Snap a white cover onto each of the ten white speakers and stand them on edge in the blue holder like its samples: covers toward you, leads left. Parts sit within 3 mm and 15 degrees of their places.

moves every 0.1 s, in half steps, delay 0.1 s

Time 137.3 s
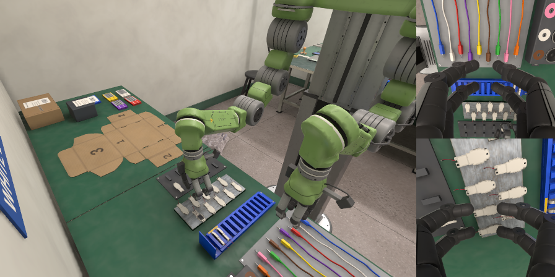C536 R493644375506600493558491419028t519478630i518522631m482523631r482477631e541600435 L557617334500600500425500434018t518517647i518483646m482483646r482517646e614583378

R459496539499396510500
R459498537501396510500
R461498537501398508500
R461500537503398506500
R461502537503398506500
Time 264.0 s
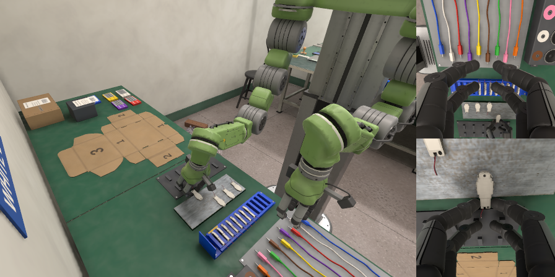C536 R489652386482596522423500436012t519486646i518515647m482512646r482488646e545608433 L557617333499600500425500433017t518517646i518484646m482483647r482516647e614580379

hold
Rt500512495i500484493
Rm500492497r500508497
Rt500511496
hold
R500492502
R502482500500498500500
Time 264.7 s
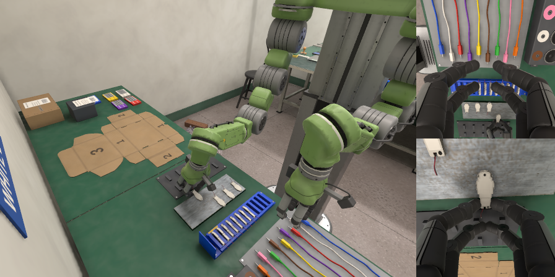C536 R489652386482596522423500436010t519487646i518514646m482506643r482494643e545608433 L557617333499600500425500433017t518517646i518484646m482483647r482516647e614580379

R511468493500480498500
R520458486503456494500t500510496i500486494m500494497r500506497
R531458480507432491500t500509496
R538466475509416489500i500487495m500495498r500505498
R540474473511406489500
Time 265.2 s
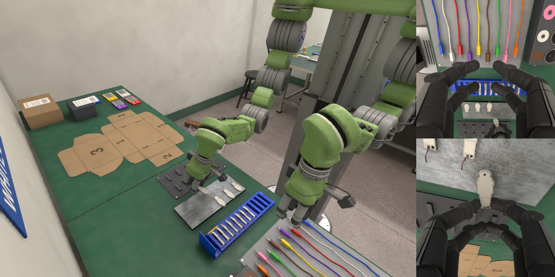C536 R494643382479596518452506412010t519487646i518514646m482506643r482494643e547607432 L557617333500600500425500433017t518517646i518484646m482483647r482516647e614580379

R540478471511404491500
R542484471506404499500
R542486473501404506500
R542486475501404510500
R540488473500404514500
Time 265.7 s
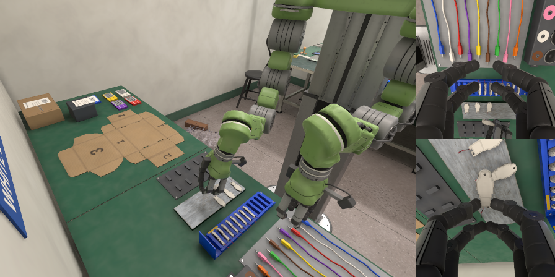C536 R504638374471596501537513408010t519487646i518514646m482506644r482494644e555609435 L557617333500600500425500433017t518517646i518484646m482483647r482516647e614580379

R540490473499408524500
R542492473498412534500
R542494475497416542500
R542494475496416548500
R542494475495420552500
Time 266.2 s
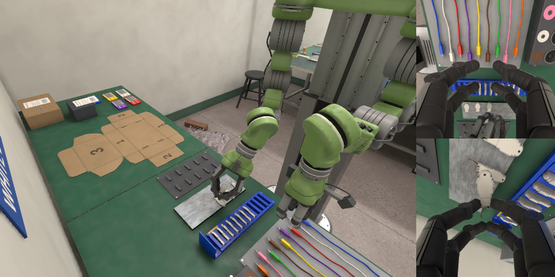C536 R515636365456585470587533463010t519487646i518514646m482506644r482494644e565617447 L557617333500600500425500433017t518517646i518484646m482483647r482516647e614580379

R542496475494426558500
R540498473495436568500
R538500473492446578500 L497498506
R540502473491450584500 L479492525500500498500
R540502475489454581500 L458484547
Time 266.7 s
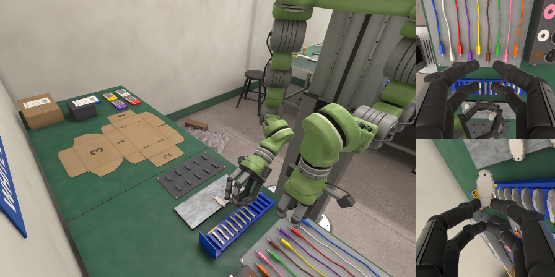C536 R525635357442551436560580509010t519487646i518514646m482506644r482494644e574624468 L556617334500600500426500433017t518517646i518484646m482483647r482516647e614580379

R531502480491460567500 L435474564499502494500
R522502487494470550500 L420470574499502490500
R511502493496484528500 L409470577500500486500
L406476574498500484500
R500500500 L402488568499502480500
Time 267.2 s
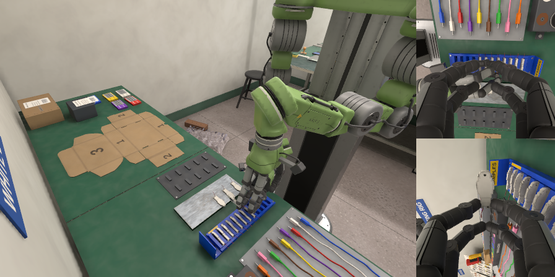C536 R531634352445521419515598515010t519487646i518514646m482506644r482494644e576625479 L536610351509600500425507434017t518517646i518484646m482483647r482516647e601571381

L403508562499502478500
L417542550499502480500
Re500500500 L437574536498502484500e416524507
Re500500502 L465580520499500492500e453538504
L489566507
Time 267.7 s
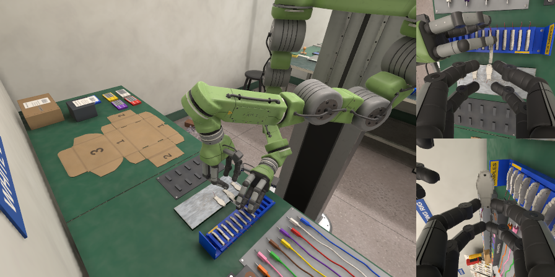C536 R531634352445520419515598514010t519487646i518514646m482506644r482494644e576625479 L515620364529596498427521435017t518517646i518484646m482483647r482516647e574564383

L502538500
hold
hold
L502500498
hold
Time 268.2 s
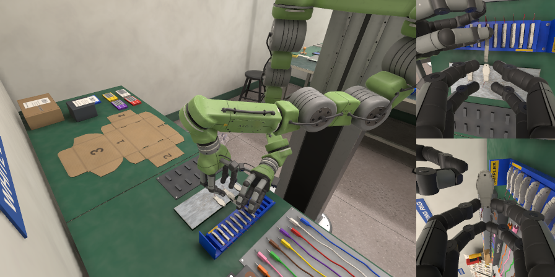C536 R531634352445520419515598514010t519487646i518514646m482506644r482494644e576625479 L515627365528596498427520435017t518517646i518484646m482483647r482516647e572570384

hold
R504498499
R504498499 L504498499
hold
R502500500
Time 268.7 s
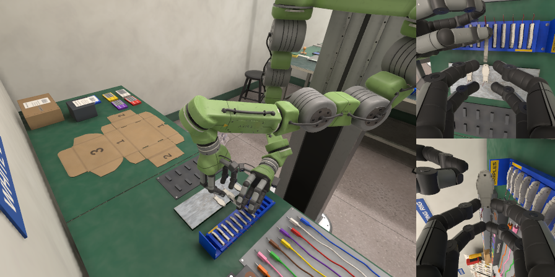C536 R531634352445520419515598514010t519487646i518514646m482506644r482494644e576625479 L515627364528596498427520435017t518517646i518484646m482483647r482516647e572570383

L502500500
hold
hold
L506510501500502500500
L512524502502504500500
L514530502502504500500
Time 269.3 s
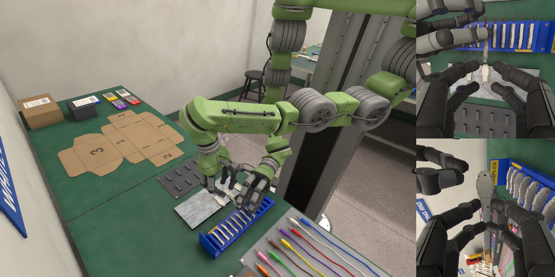C536 R531634352445520419515598514010t519487646i518514646m482506644r482494644e576625479 L515628364528596498427520435017t518517646i518484646m482483647r482516647e572571383

L510524501
L508514501500502500500e502504500
L506506501t500499501m500502500r500498500e502496500
Re500504498 L504502501t500496501i500504501m500505500r500495500e500494500
R502500500 Lt500495500m500506500r500495500
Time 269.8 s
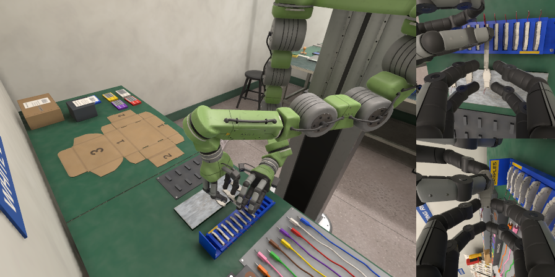C536 R531634352445520419515598514010t519487646i518514646m482506644r482494644e576624479 L517633364528596498425521437017t518517646i518484646m482484647r482516647e574574384

Lt500494500m500506500r500495500
Lt500494500i500506500m500506500r500495500
Lt500495500i500506500m500506500r500495500
Lt500494500i500506500m500506500r500495500
Lt500498499i500503499m500502499r500498499
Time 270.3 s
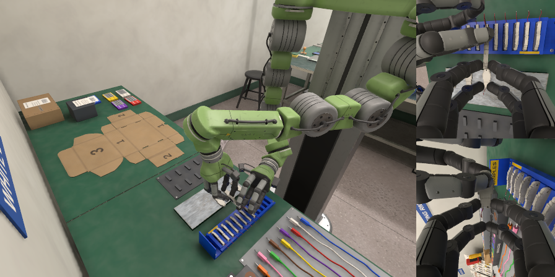C536 R531634352445520419515598514010t519487646i518514646m482506644r482494644e576625479 L517634364528596498425521437004t518509647i518489647m482492647r482509647e574574384

Lt500495497i500508496m500506497r500494497
Lt500491495i500514493m500511494r500488494
Rt500507497i500488495m500496498r500504498 Lt500488494i500518491m500516492r500485492
Rt500503499i500495498m500498499r500502499 Lm500515492
Rt500499500i500501500m500501500r500499500 Lt500488494r500485493
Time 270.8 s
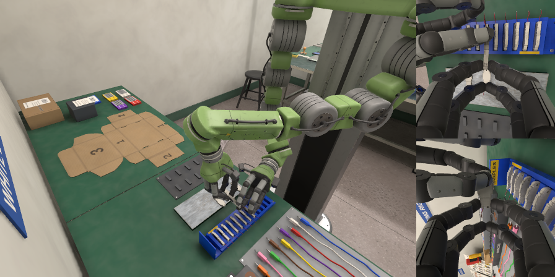C536 R531634352445520419515598514010t519487646i518514646m482506644r482494644e576625479 L517634364528596498425521437001t518508646i518491647m482495646r482506646e574574384

Rt500499500m500501500r500499500
Rt500498500i500502500m500502500r500498500
Rt500498500i500502500m500502500r500498500
Rt500496500i500504500m500504500r500496500
Ri500503500m500506501r500494501
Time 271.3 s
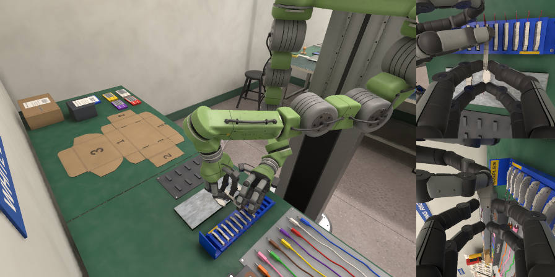C536 R531634352445520419515598514016t519484647i518517647m482509644r482491644e576625479 L517634364528596498425521437001t518508646i518491647m482495646r482506646e574574384

Rm500507502r500493502
Rm500507502r500493502
hold
Rm500503501r500497501
Rm500502501r500498501
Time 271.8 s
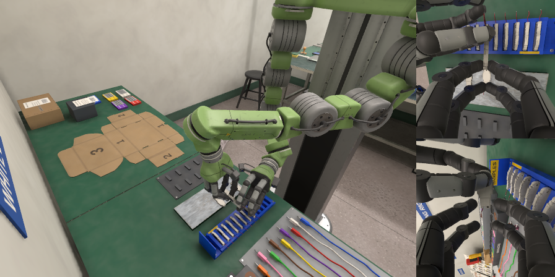C536 R531634352445520419515598514021t519481647i518519647m482517646r482483646e576625479 L517634364528596498425521437001t518508646i518491647m482495646r482506646e574574384

R509498509
R517498522
R532498547
R545498570
R524496592
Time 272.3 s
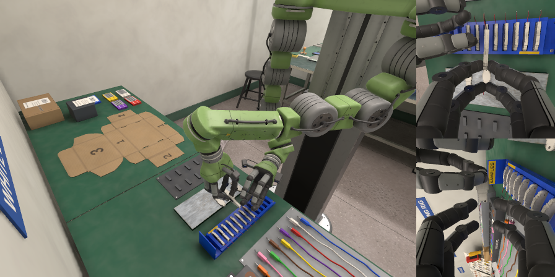C536 R536634359445521419515598515022t519481647i518519647m482518647r482482647e576625484 L517634364528596498425521437001t518508646i518491647m482495646r482506646e574574384

R484492607
R450492608499508496500
R430490602499518490500
R422490585500536482500 L517502496499500506500
R422488571501554474500 L537506495498500512500
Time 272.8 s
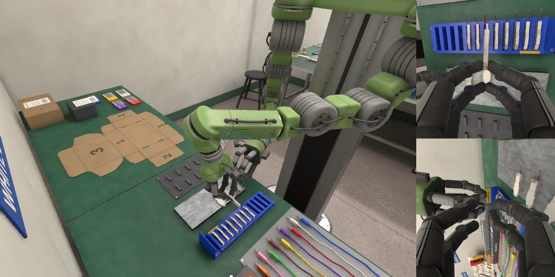C536 R524632388437526427525596512022t519481647i518519647m482518647r482482647e585617508 L517634364527596498425520437001t518508646i518491647m482495646r482506646e576575384

R428488555502566466500 L554512503497498520500
R436490544503568462500 L560516518496496528500
R441490537500566454500 L563522530496496532500
R441490533497564443500 L562528536496496534500
R444492525496562435500 L550530533496496528500
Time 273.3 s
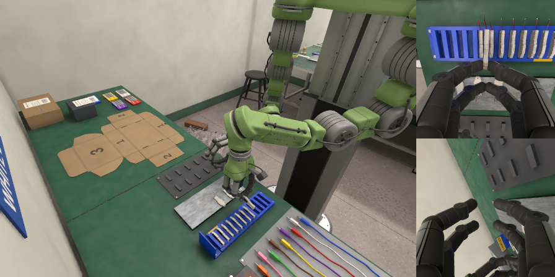C536 R507631400421550464556582492022t519481647i518519647m482518647r482482647e582621495 L530638368505600495424500435001t518508646i518491647m482495646r482506646e597590389

R447492519495558431500 L533530522498498518500
R450494512495556429500 L517522512499500510500
R455496506495556429500
R466496498499544433500 L502502502
R479496491501524444500
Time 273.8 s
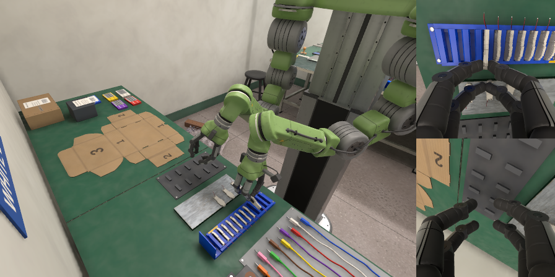C536 R495631405457590495581536453022t519481647i518519647m482518647r482482647e566618461 L535643372492599493425489434001t518508646i518491647m482495646r482506646e613602393

R490498487501512450500
R496500483502508454500 L504498502
R510504473501506462500
R523510465502504472500
R522508473500502486500
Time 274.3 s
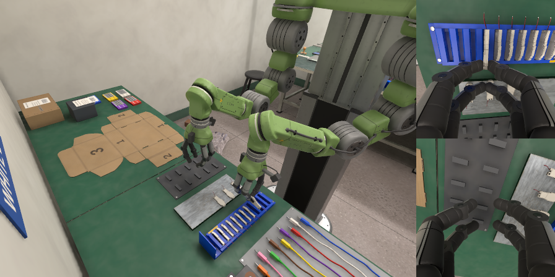C536 R495633400496600500584503445022t519481647i518519647m482518647r482482647e549601449 L536643373492599493425490434001t518508646i518491647m482495646r482506646e613602393

hold
hold
hold
hold
hold
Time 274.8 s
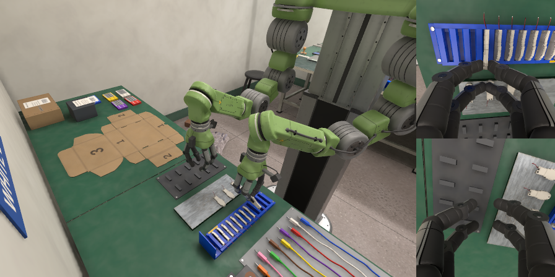C536 R497633397500600499584500445022t519481647i518519647m482518647r482482647e548599448 L536643373492599493425490434001t518508646i518491647m482495646r482506646e613602393

L500512500500498500500
L500524498500496500500
L500528498
L502522500500498500500
L502516502
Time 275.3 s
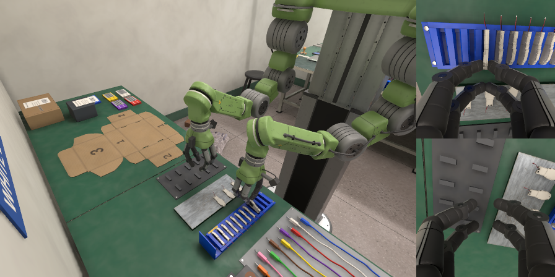C536 R497633397500600499584500445022t519481647i518519647m482518647r482482647e548599448 L535648372493600493427490433001t518508646i518491647m482495646r482506646e613604393

L502510500
L502504496
L504502497
hold
L504500499t500492497i500513494m500511495r500489495
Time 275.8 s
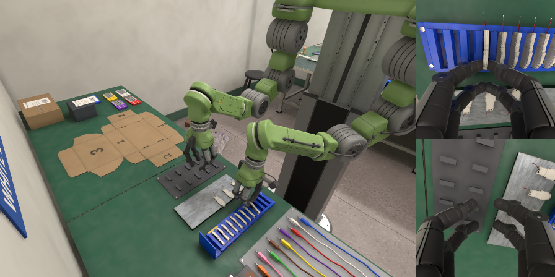C536 R497633397500600499584500445022t519481647i518519647m482518647r482482647e548599448 L535650372493599493427490433000t518508646i518491646m482495646r482506646e613605393

Lt500497499i500504498m500504498r500496498
L506500501t500501500i500499500m500499500r500501500
Li500499500m500499500r500501500
Lt500502500i500498500m500498500r500502500
L504492501t500502499i500497500r500502499
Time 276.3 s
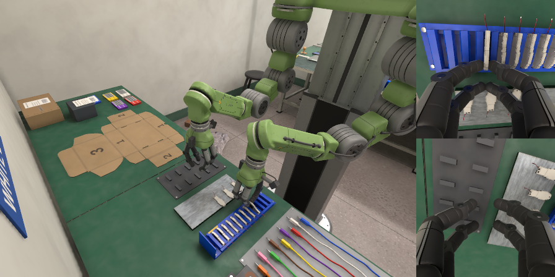C536 R497633397500600499584500445022t519481647i518519647m482518647r482482647e548599448 L536650372493599493427490433004t518510647i518490646m482493646r482508646e614605393

R504498499500504500500t500501500i500499500 L504476499
R514500486504526502500 L512442481502500500500t500506500i500494500m500492500r500507500
R524502471505552507500e510494485 L521416462502500498500m500491500r500507501e497480494
R534504458507574511500 L532410440502500496500r500507501
R539506451506588513500 L540422423505500495500
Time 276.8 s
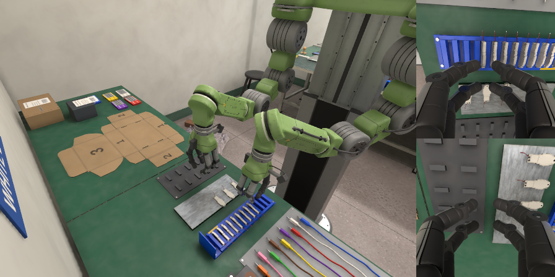C536 R500634393497600502567504426020t519482647i518518647m482518647r482482647e550598446 L539637367493600494427491432016t518516647i518484646m482486646r482514646e613602392

R541508447504596515500 L548434411505500495500
R541510447502598516500 L550442408505502495500
R541510449502598518500 L550448408505502493500
R541512449499596522500 L550454410503502492500e503434464
R539514449497596524500 L542464425e500450470
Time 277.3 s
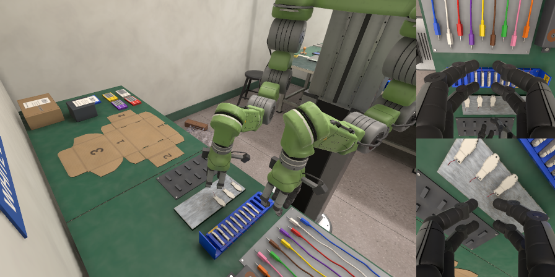C536 R510637380488598513485511402020t519482647i518518647m482518647r482482647e553600436 L552621343498600499426498433018t518517647i518483647m482483646r482517646e614588383

R539516451495592524500 L531476446501500496500e497472475
R531520462495574520500e507502475 L516488472e494490483
R524520473496552516500 L505494493500500500500
R512512487497528510500
hold
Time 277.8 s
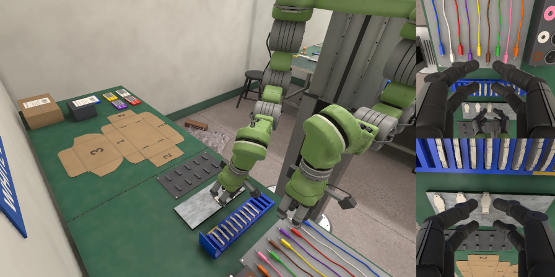C536 R518642369482596521427501432020t519482647i518518647m482518647r482482647e557600427 L557617333500600500425500433018t518517647i518483647m482483646r482517646e614581378

hold
hold
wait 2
L500498502
R499498504 L499498504
hold
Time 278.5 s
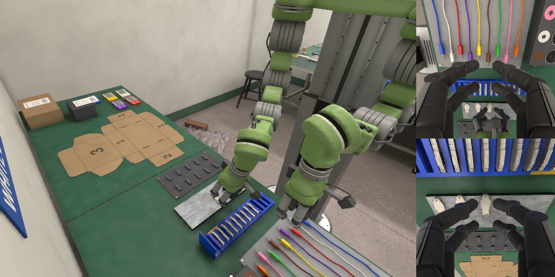C536 R518642369481596520426500433020t519482647i518518647m482518647r482482647e557601426 L557617333500600500426500433018t518517647i518483647m482483646r482517646e614581379

hold
hold
R502514502500502500500t500505500i500495500m500495500r500505500
R504528502
R502530500500502498500t500505500i500495500m500495500r500505500e500510498
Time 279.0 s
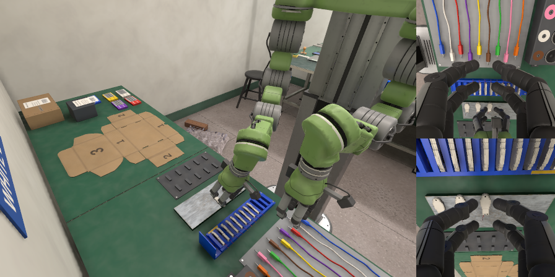C536 R518643369481596520426500433018t519483647i518518647m482518647r482482647e557601426 L557617334500600500426500433018t518517647i518483647m482483646r482517646e614581379

R500524500t500505500i500495500m500494500r500506500e498504500
R500518502t500505500i500495500m500495500r500505500
R502514502t500505500i500495500m500494500r500506500
Rt500505500i500495500m500494500r500506500
R499500504t500504500i500495500m500494500r500506500
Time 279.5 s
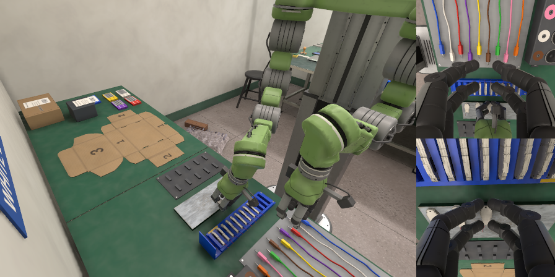C536 R518650369482596521425501434002t519492647i518510647m482510647r482490647e557604427 L557617334500600500426500433018t518517647i518483647m482483646r482517646e614581379

R490498517t500502499i500497499m500497499r500503499
R478500529t500506497i500491496m500491496r500509496
R473500535 L500498502
R471500539t500509496i500487494m500487494r500513494
R473498535t500507498i500490496m500490496r500510496
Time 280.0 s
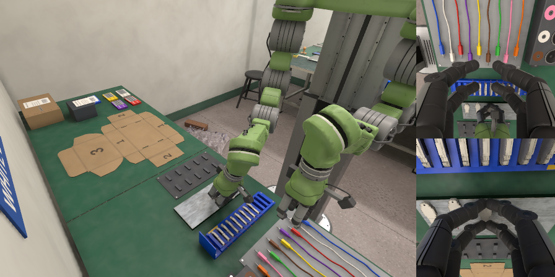C536 R514650373483596520425500434000t519495646i518507647m482506647r482494647e556605430 L557617333500600500426500433018t518517647i518483647m482483646r482517646e614581379

R474498531t500510496i500485493m500485493r500515493
R478498527t500512494i500482491m500483491r500517491
R481500526
R485500522t500509495i500485493m500485493r500515493
R486498518t500508496i500486494m500487494r500513494
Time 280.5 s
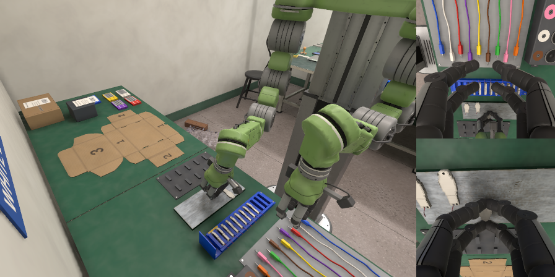C536 R507650381483596520425501434000t519496646i518507647m482505646r482495646e554607435 L557617334500600500426500433018t518517647i518483647m482483646r482517646e614581379

R493492511t500509496i500485493m500485493r500515493
R499488504t500510495i500484492
R497484506t500504497i500491495m500492495r500508495
R492484513t500492500i500504499m500505499r500495499
R483490522t500485500i500513500m500514500r500486500
